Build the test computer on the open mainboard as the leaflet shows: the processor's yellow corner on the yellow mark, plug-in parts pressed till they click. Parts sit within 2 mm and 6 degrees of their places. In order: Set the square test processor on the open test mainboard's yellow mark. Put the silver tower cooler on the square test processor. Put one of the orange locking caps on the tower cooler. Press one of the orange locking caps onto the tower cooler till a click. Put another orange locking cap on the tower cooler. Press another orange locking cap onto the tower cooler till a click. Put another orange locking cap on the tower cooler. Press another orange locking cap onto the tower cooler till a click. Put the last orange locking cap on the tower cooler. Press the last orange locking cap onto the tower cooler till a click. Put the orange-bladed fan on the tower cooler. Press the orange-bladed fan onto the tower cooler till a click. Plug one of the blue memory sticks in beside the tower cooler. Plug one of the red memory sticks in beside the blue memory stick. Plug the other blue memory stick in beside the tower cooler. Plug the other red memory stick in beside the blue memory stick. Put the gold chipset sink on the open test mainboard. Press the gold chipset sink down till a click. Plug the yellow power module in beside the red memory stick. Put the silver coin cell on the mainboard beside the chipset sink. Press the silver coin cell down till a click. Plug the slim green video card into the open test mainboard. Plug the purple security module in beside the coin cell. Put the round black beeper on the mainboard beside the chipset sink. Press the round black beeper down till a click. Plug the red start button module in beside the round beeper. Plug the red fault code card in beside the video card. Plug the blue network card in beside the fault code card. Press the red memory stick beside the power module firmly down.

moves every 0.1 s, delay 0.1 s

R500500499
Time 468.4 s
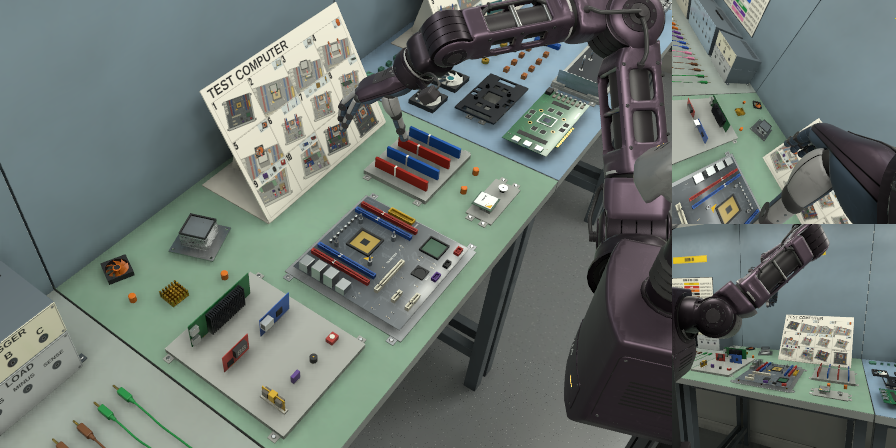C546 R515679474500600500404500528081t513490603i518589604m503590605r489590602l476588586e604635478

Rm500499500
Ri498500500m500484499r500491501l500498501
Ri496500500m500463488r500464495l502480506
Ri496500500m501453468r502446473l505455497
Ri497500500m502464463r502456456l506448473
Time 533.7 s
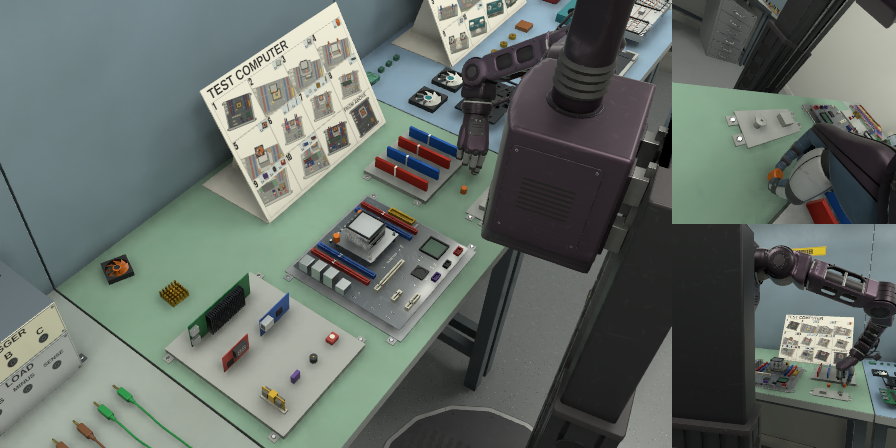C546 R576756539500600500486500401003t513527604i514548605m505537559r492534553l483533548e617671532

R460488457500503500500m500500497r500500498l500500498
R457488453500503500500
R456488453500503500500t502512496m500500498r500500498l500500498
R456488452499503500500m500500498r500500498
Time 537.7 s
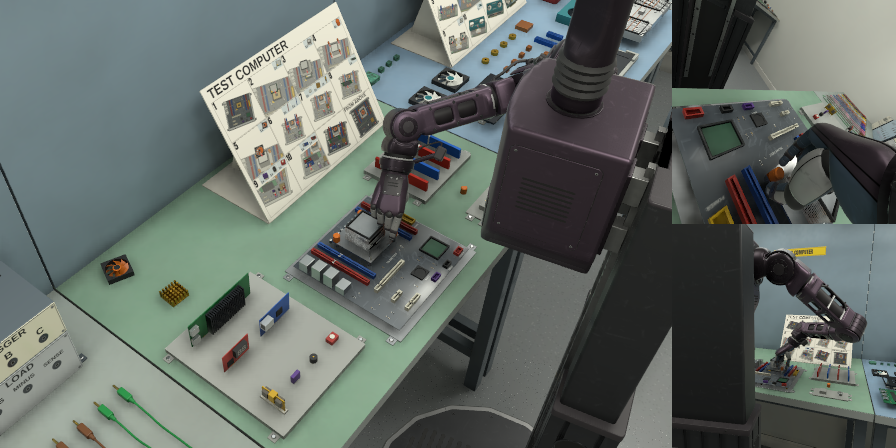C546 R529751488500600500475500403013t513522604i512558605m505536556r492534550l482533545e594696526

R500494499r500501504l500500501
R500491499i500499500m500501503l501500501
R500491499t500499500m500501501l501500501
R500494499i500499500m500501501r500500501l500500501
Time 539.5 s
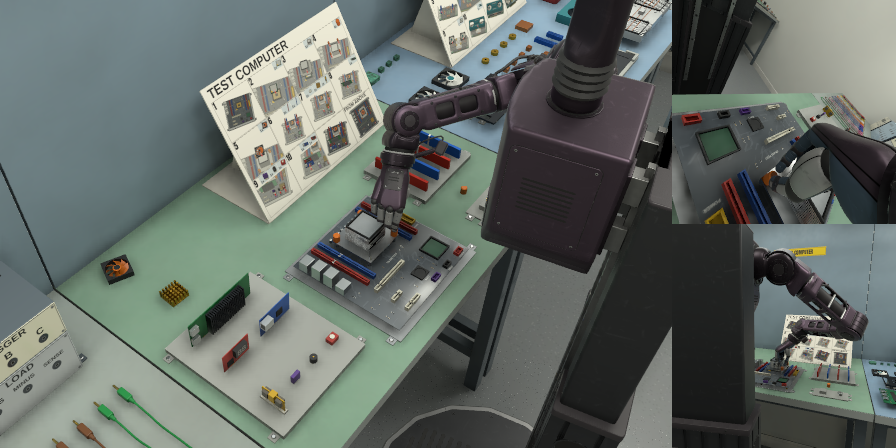C546 R529747488500600500476500403000t513530604i513547605m505536562r492534556l482533550e594694527

Rt500504500
Rt500504500
Rt500504500
R500502499t500503499i500495498
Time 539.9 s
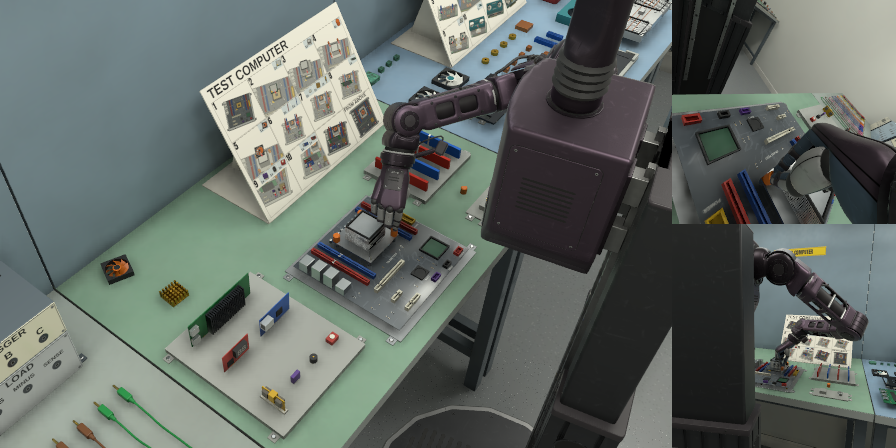C546 R529747488500600500476500403000t513533605i514544606m505536562r492534556l482533550e594694527

R499505499t501504498i501493498m500500498r500500498l500500499
R499507499t500504498m500500497l500500498
R499507499t501507498i502491497r500500497
R500509500t501508498i502491497m500500498l500500498
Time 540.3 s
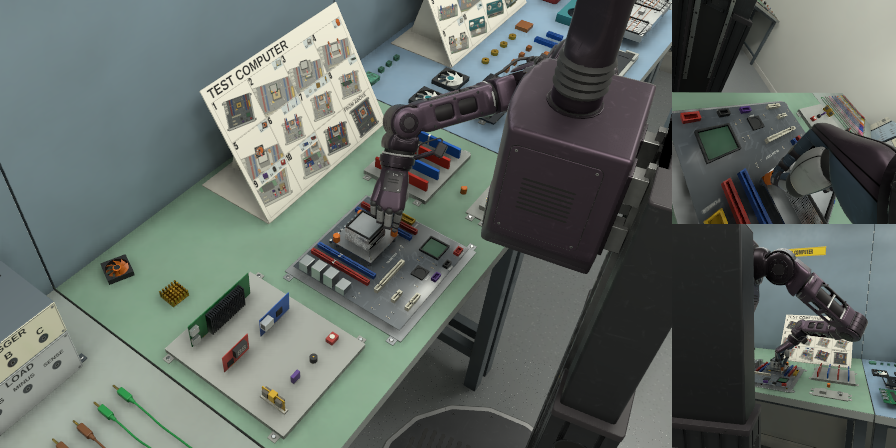C546 R528748488500600500476500403000t513534604i514542605m505536560r492533554l482533548e594695527

R500512500m500500498
R500514500r500501499
R501516500r500501499
hold
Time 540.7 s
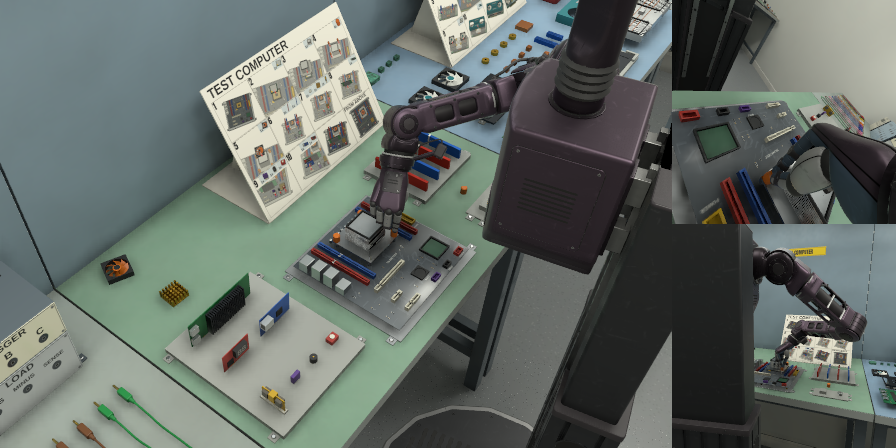C546 R528749487499600500475500403000t513533604i516542605m505536558r492534552l482533547e594695527

R501516501
hold
hold
R501509500t500506498i499493497
R502502500t500498500i499502500m500500502r500500501l500500501
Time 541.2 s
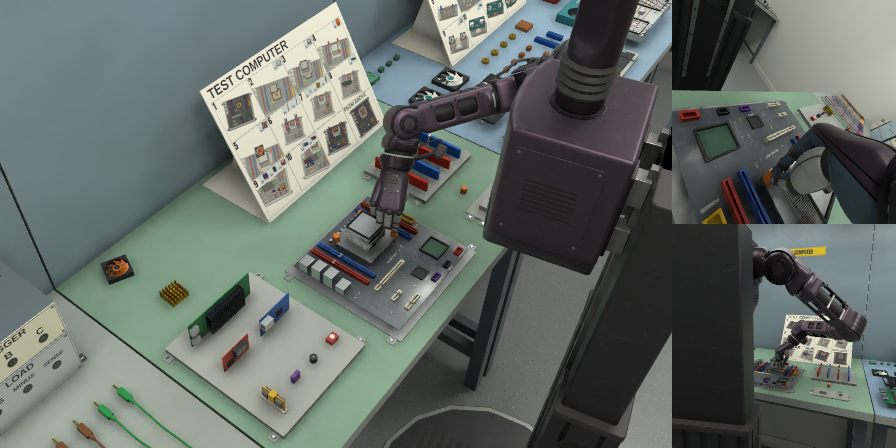C546 R528749488499600500475500403000t513534604i516542605m505536558r492534552l482533547e594695527

R501498500t500489500i498514501m500500504r500499502l500499502
R502495501t501485500i498518500m500500504r500499503
R508491507500499500500i498518499r500500502l500500501
R517490515i499510499l500500501
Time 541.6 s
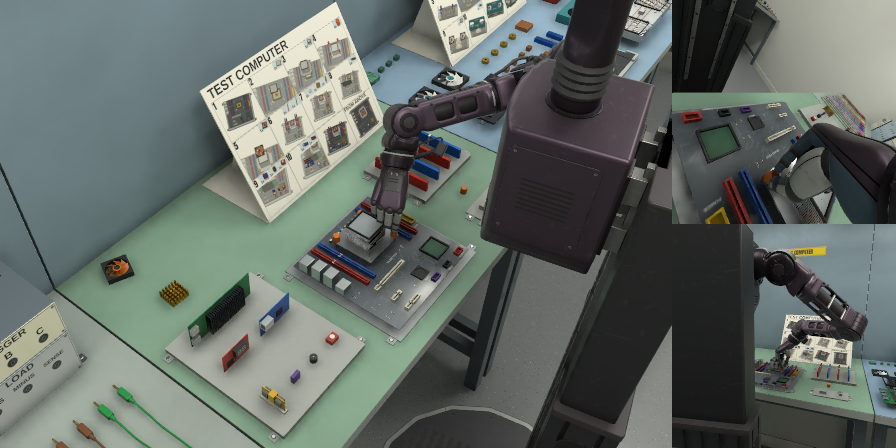C546 R529748488500600500476500403005t513526604i514551606m505536561r492533554l482532548e594694527

R528494526500498500500r500500501
R536499533500497500500i500500501r500500501l501500501
R541502538500497500500i500499500
R543503540500497500500
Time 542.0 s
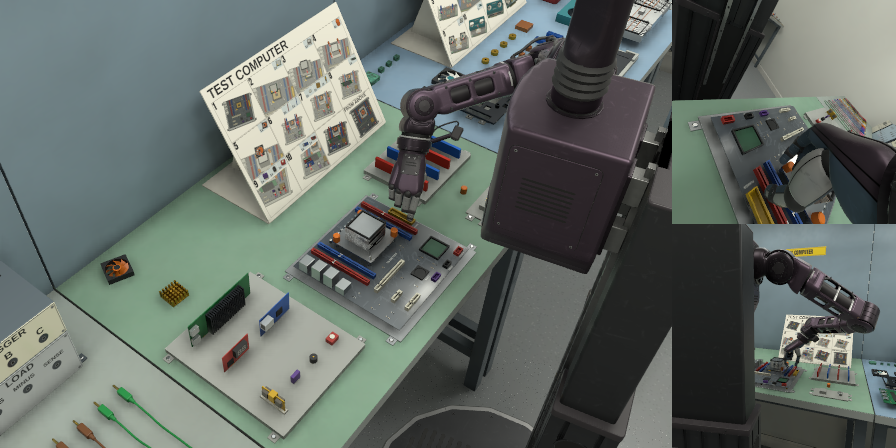C546 R539745498500600500478500402017t513519604i513561605m505536562r492534555l482532549e604684532

R544502541501496500500
R543502540501496499500
R540502537500497499500
R536504534500497500500
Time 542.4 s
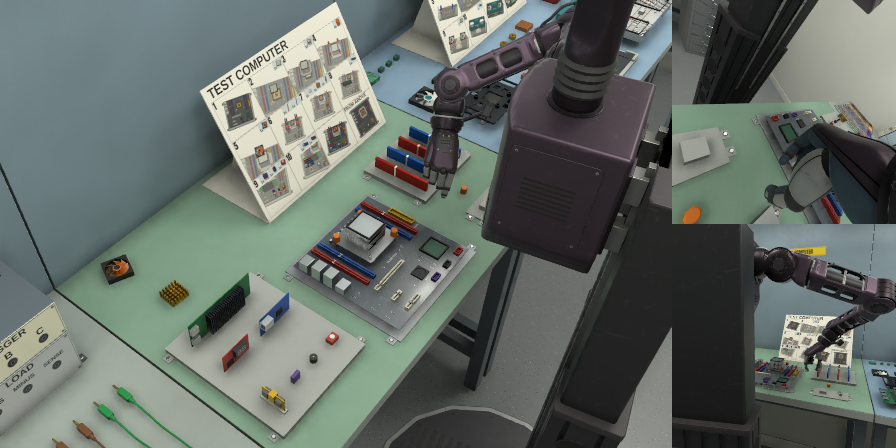C546 R558746515500600500483500401017t513518604i513559605m505536562r492534556l483533550e614668535

R524510523
R513514512
R505511504
R501504501
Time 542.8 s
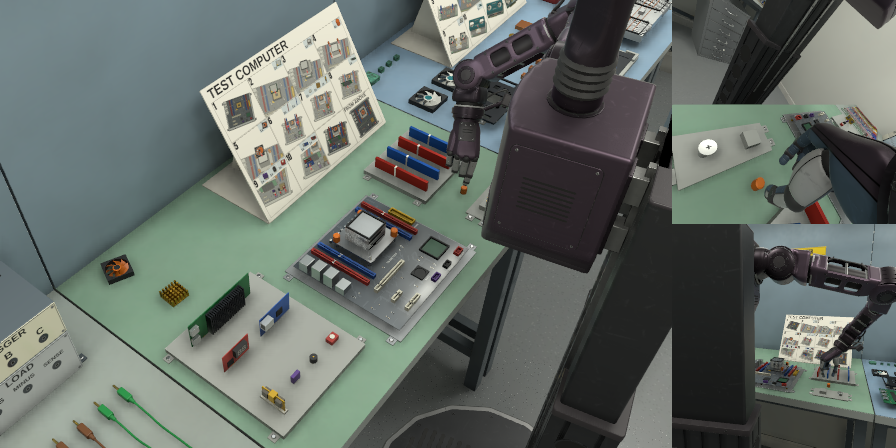C546 R569750525499600500486500401017t513518604i513559605m505536562r492534556l483533550e616662535

hold
hold
R499509499
R499517499
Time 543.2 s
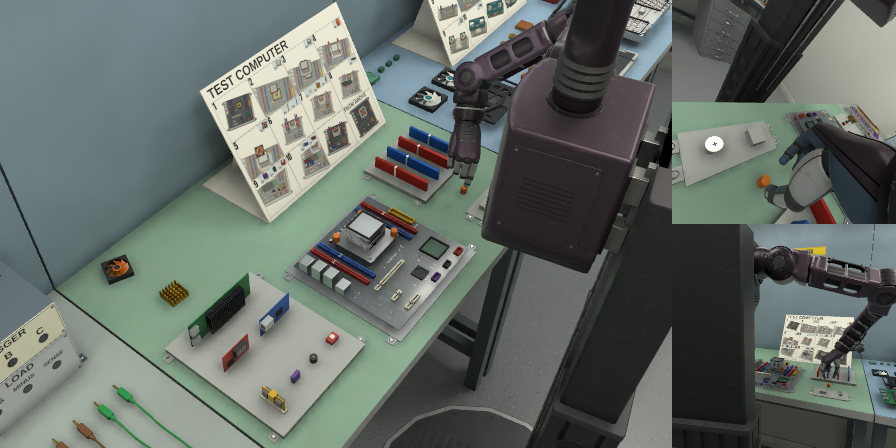C546 R569751526500600500486500401017t513518604i513559605m505536562r492534556l483533550e616663535

R499519499
R499515499
R500508499
hold
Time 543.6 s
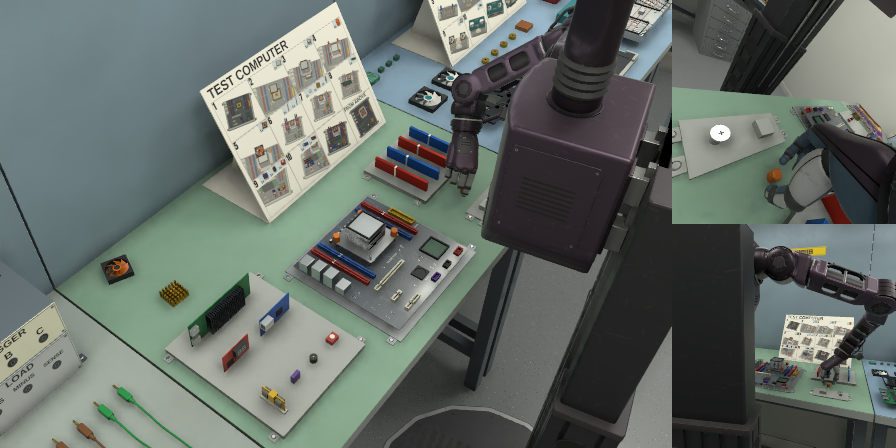C546 R569758526500600500486500401017t513518604i513559605m505536562r492534556l483533550e616670533

hold
R499500499
hold
Rt500504500i500496500
hold
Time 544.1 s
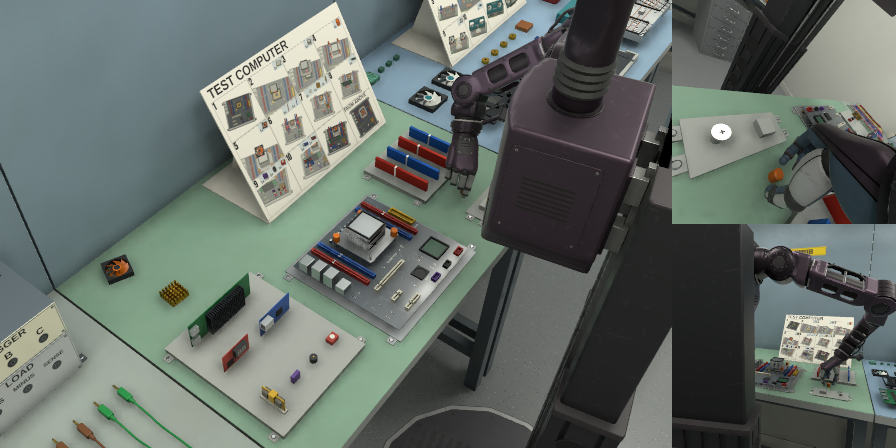C546 R569758526500600500486500401017t513518604i513559605m505536562r492534556l483533550e615671533

Rt500504500
Rt500504500i500496500
Ri500496500
Rt500503500i500496500
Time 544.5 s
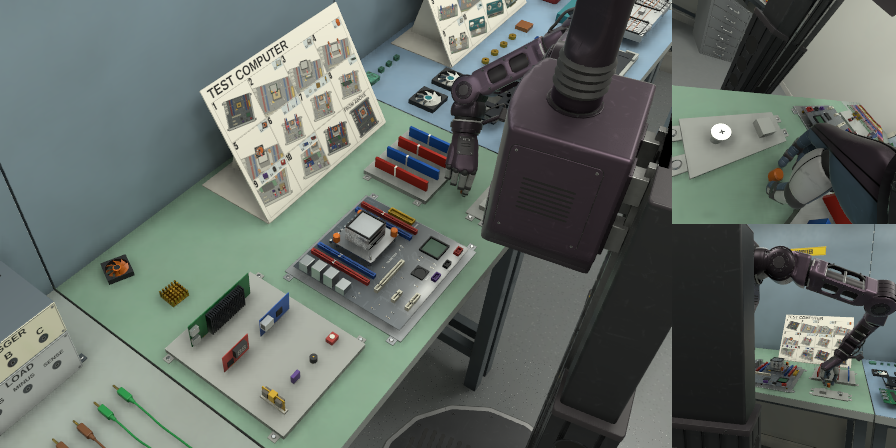C546 R569758526500600500486500401010t513523604i513555605m505536562r492534556l483533550e615671533

Rt500503500i500496500
Rt499504500i500496500
Ri500496500
Rt500501500i500499500
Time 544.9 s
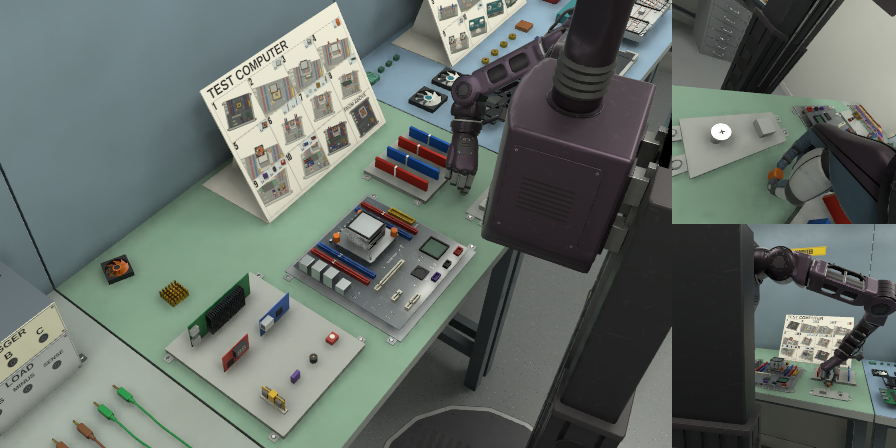C546 R569758526500600500486500401005t513526604i513551605m505536562r492534556l483533550e615671533

Rt501505498i501494498m500500499r500500499
Rt502510497i502490496m500500497r500500497l500500498
R499492499t502511496i502489496
R498479498t501512496i502489496m500500497
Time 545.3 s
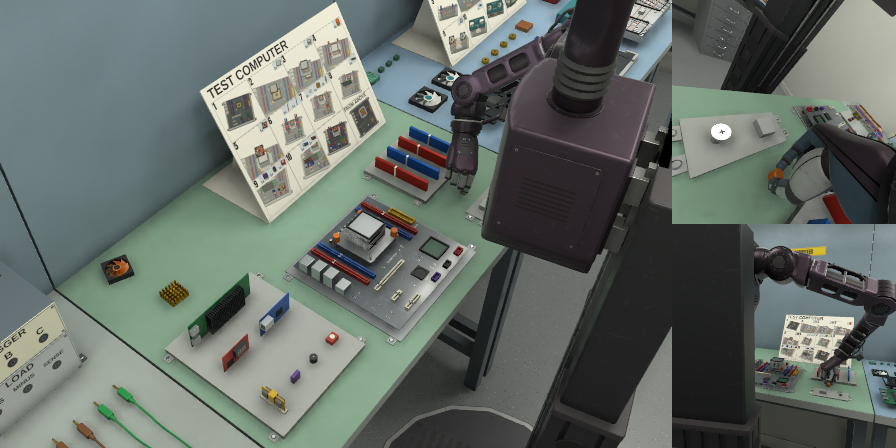C546 R569758526500600500486500401003t513527604i513549605m506536561r492534555l482533549e615671533

R494466493500501499500m500500497r500500498l501500498
R488457486500505499500r500500498
R478456477500509500500t501511497m500500497r500500498l501500498
R470462469500511500500
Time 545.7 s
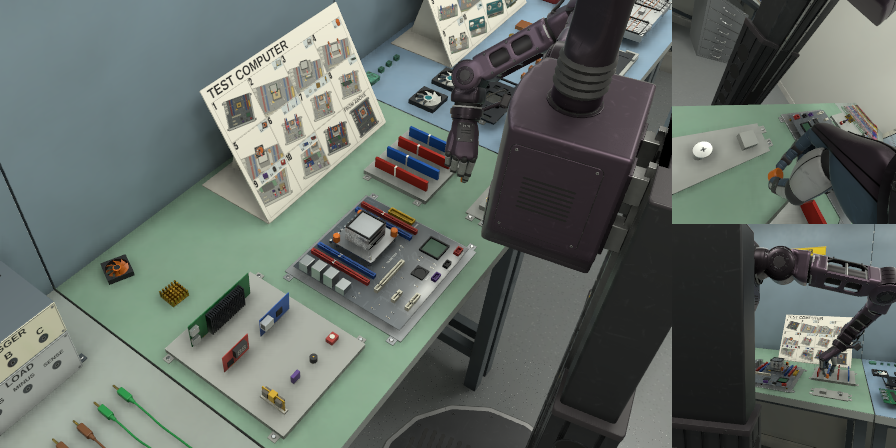C546 R567746523500600500483501401002t513528604i514549605m506537557r492534552l483533547e616660536

R463471462500513500500m500500497r500500498l500500498
R460482459499514500500
R458490456499515501500
R456495456499516501500m500501499r500501498l500501499
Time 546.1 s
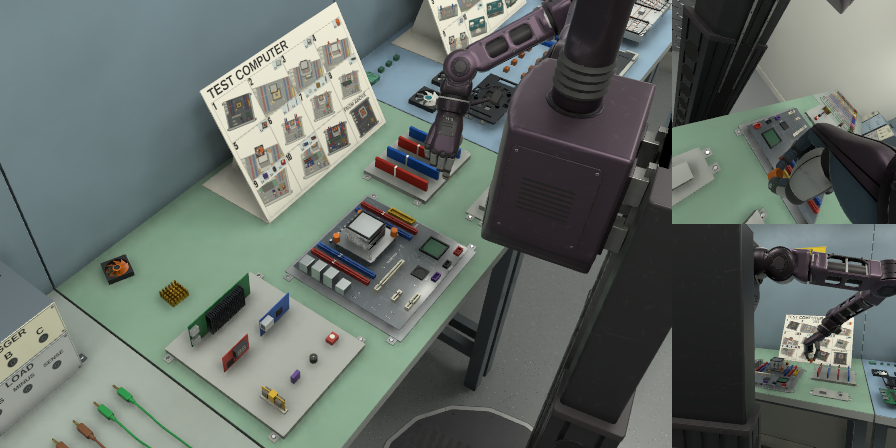C546 R553734509501600501466501406003t513527604i514549605m506537554r492533550l483533545e615659536

R456497455500516500500
R456499454500516500500
R457502455500515500500
R457505456500515500500t502512496m500500499r499501499l500501499
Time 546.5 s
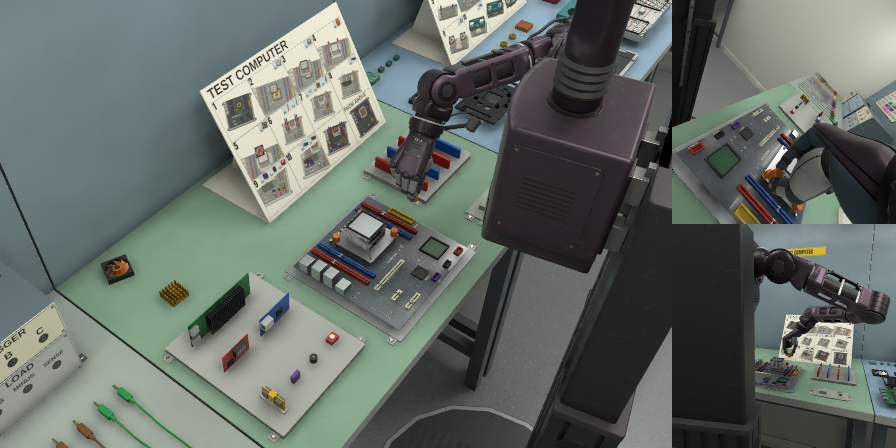C546 R535732491501600501446501416003t513527604i514549605m506538553r492534548l482534544e607681533

R461512460500513501500
R469522467500511501500
R479529477500508500500
R491529489500505500500
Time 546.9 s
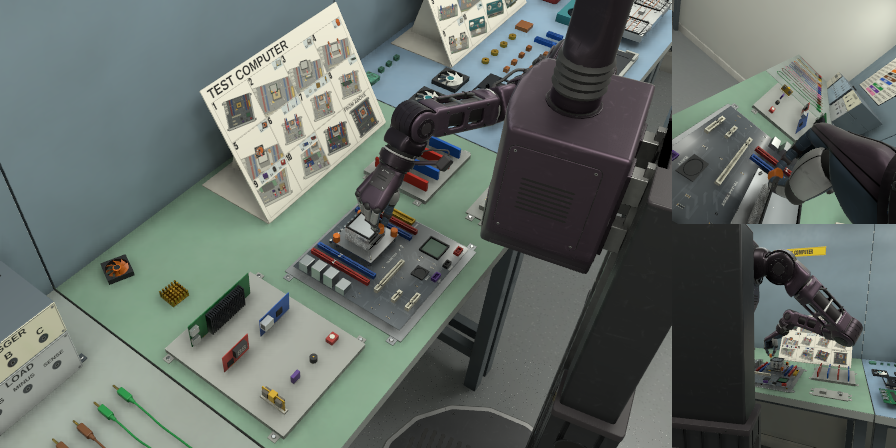C546 R519738475500600500432500427003t513528604i514549605m506538552r491535547l482535543e591701522

R498522496500503501500
R500510499
hold
hold
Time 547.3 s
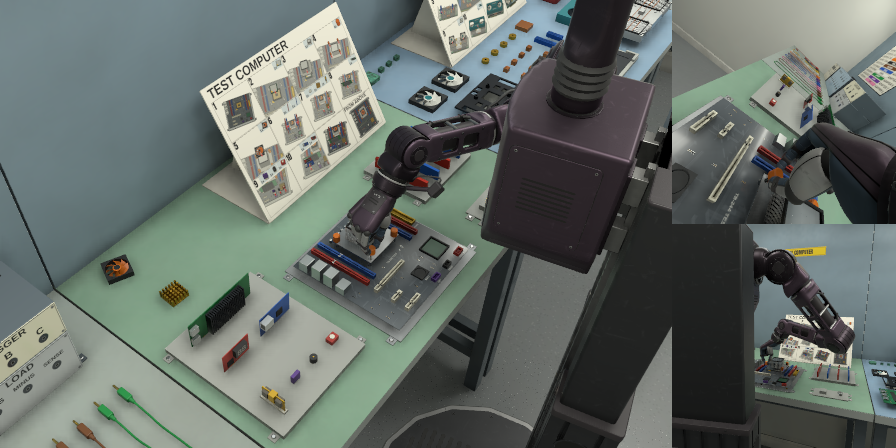C546 R517746472500600500428500431003t513528604i514549605m506538552r491535547l482535543e591706518

R499502499
R499504500
R499505500
R499505499
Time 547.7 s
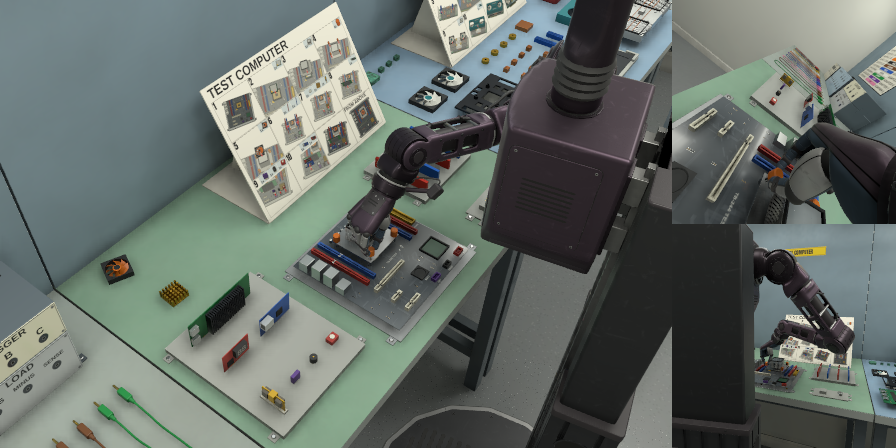C546 R516747472500600500428500430003t513528604i514549605m506538552r491535547l482535543e591706517

R500504499
R500503499
R500503499
R500503499
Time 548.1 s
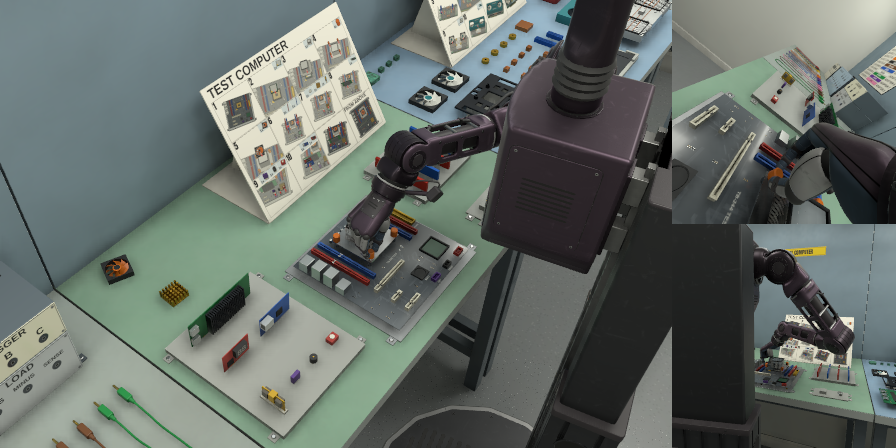C546 R516749472500600500428500430003t513528604i514549605m506538552r491535547l482535543e591706517

hold
hold
hold
R500503499
R500505499
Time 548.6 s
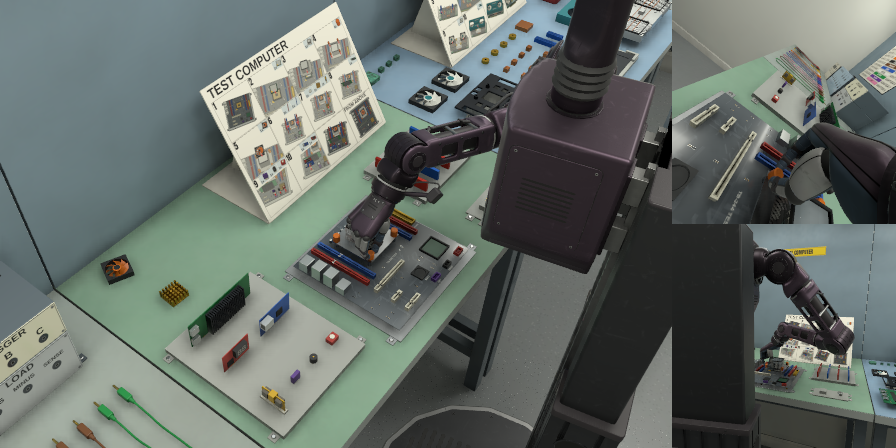C546 R516750472500600500428500430003t513528604i514549605m506538552r491535547l482535543e591706517

hold
hold
hold
Rt501506498i500495498
Rt501500500i500499500
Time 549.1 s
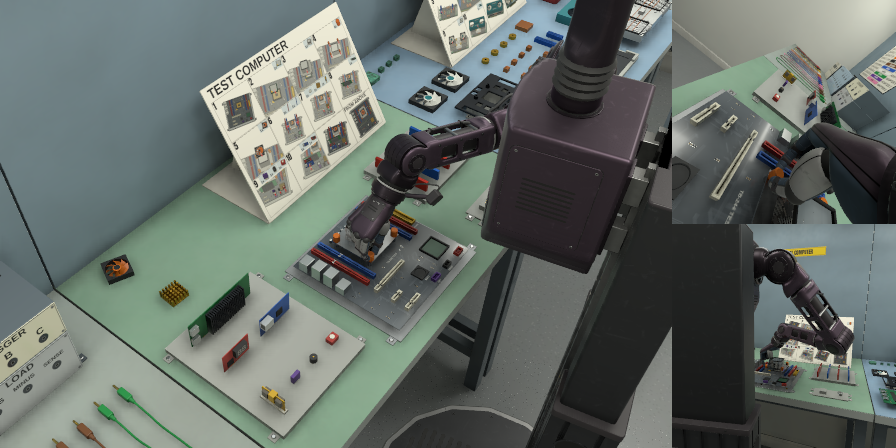C546 R516751472500600500428500430003t513528604i514549605m506538552r491535547l482535543e592707516

Rt500498500i500502500
Rt500496500i500504500
Rt500496500i500504500
hold
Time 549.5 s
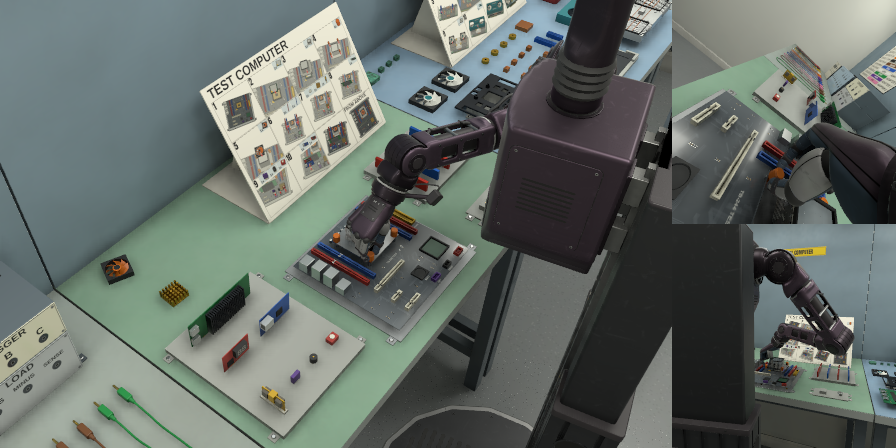C546 R516751472500600500428500430006t513526604i513552605m506538552r491535547l482535543e592707516

Ri500503500m500499504r500499503l500500502
Rm500499505l500499502
R499497499i499502500m500500505r500499506l500499505
R499493499t499499500m500500505
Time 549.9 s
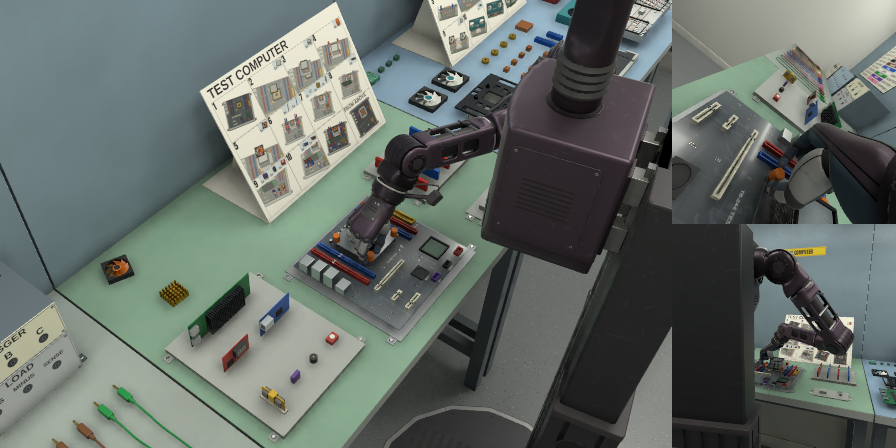C546 R516751472500600500428500430010t513523604i513555605m506537554r491534549l482534544e592707516

R500491500m500500502
R500492500m500500502r500500502
R500494499m499500502r500500502l500500501
Rl500500501
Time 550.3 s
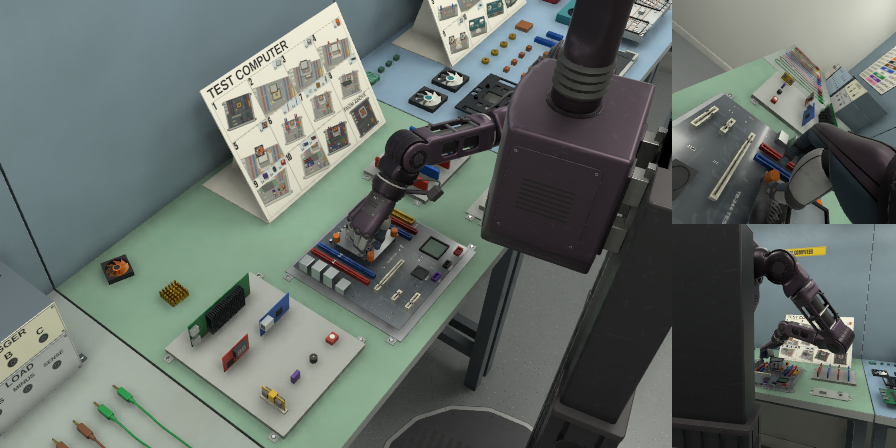C546 R516748472500600500428500430012t513522604i512557605m506536559r491534554l482533548e591706517

hold
Rm500500502
Rl501500501
Rt500504500i500495500l501499501
hold
Ri500495500
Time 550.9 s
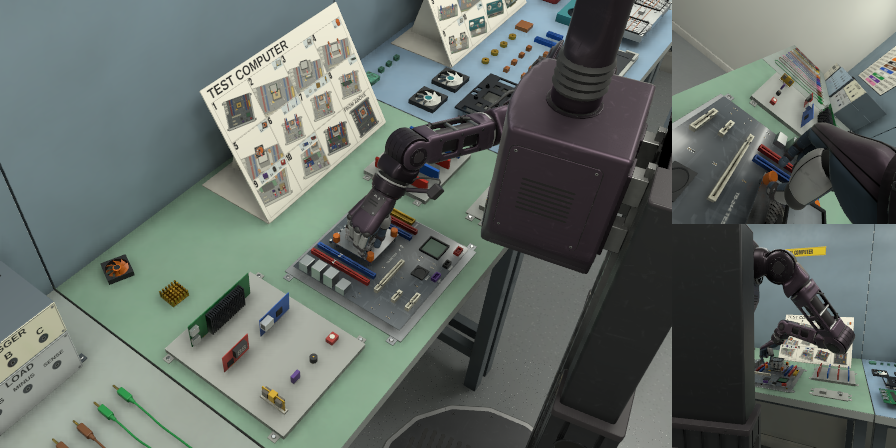C546 R516747472500600500428500430011t512523604i512556605m505536562r491534555l482533550e591706517

Rt500503500i501495500
Rt500503500i501495500
Rt500503500i501495500
Rt500503500i500495500
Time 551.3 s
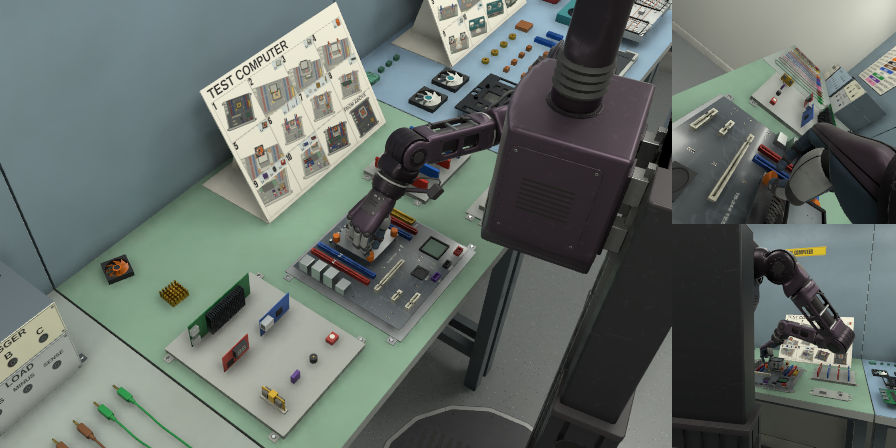C546 R516747472500600500428500430003t513527604i513550606m505536562r491534555l482533550e591706517

Rt500503501i500495500
Rt500503500i500495499
Rt500504500
Rt500505500
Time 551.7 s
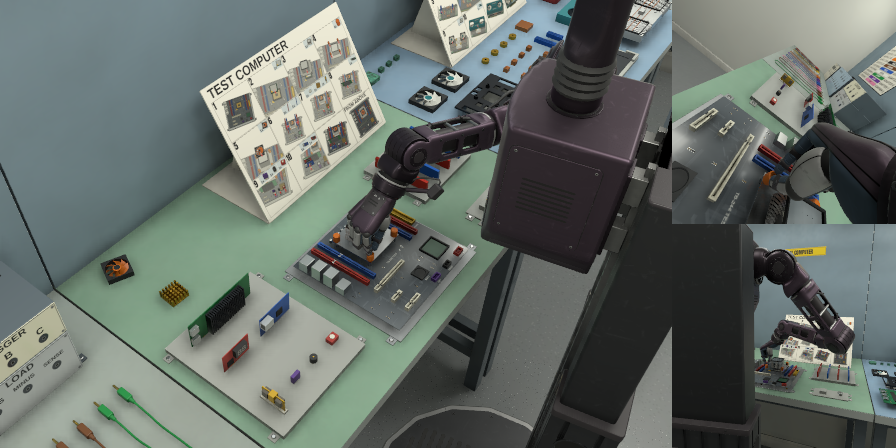C546 R516747472500600500428500430000t513530605i514544606m505536562r491534555l482533550e591706517

R500503499t500505500
R500505499
R499506499t501506498i501495499m500500499
R499507500t501508497i502492497m500500498r500500498l500501499
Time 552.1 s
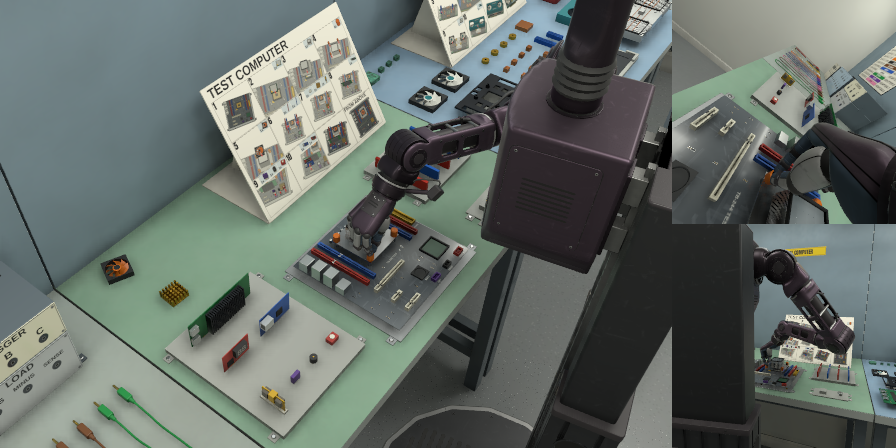C546 R516748472500600500428500430000t513534605i514544605m505536563r491534555l482533550e591706517

R500510500m500500497l500500498
R500512500i501492497r500500497
R500515500m500500498l500500498
R500517501m500500498r500501498
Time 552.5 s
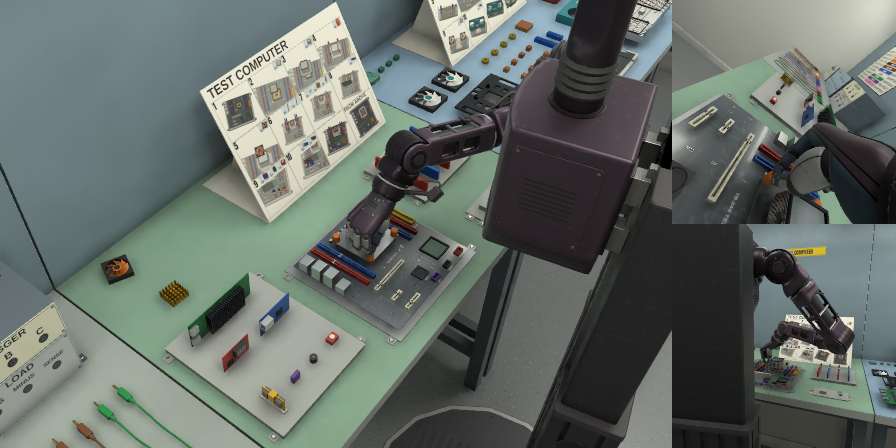C546 R516748472499600500428499430000t512534605i515543605m505536560r492534554l482533548e591706517

hold
hold
R500509501
R501503501t502504498i500498499m500500501r500500501
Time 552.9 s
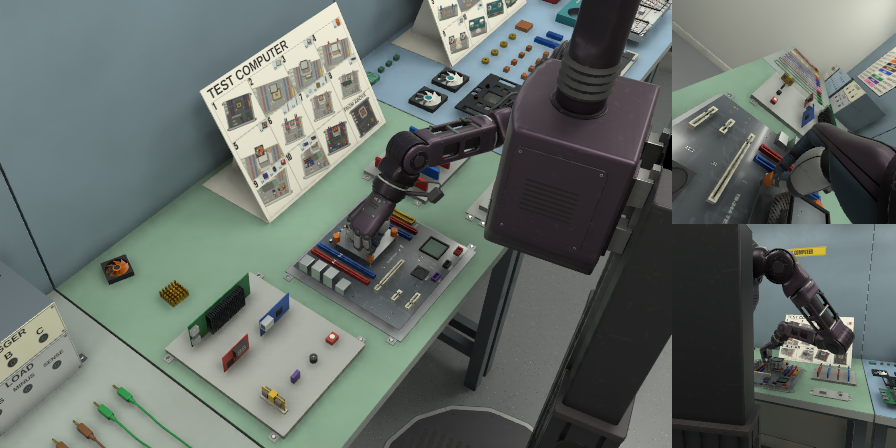C546 R516749472498600500428499430000t511533605i514542605m505536558r492534552l482533547e591706517

R501499501t502497500i499505500m500500503r500500502l500500501
R501494500t502492500i499510500m500500504r500499503l500500503
R500484500t501492500i499510500l501499502
R500476499t500494500r500500502l500500501
